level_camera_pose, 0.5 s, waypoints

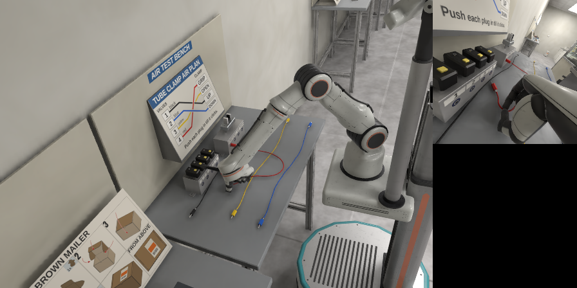R -82 1114 1166, -20 97 11, 36 -3 93, 0, tips 24 56 155, 26 75 157, 9 64 89, -14 60 80, -31 59 72. Base. Camera 1122, -8 60 80, 99 13 0
R479778541480597511536497593000t500500500i500500500m500500500r500500500l500500500 B500500500

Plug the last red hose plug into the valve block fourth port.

R498778536480598511536497593000t501507497i501493496m500500499r500502499l501499500
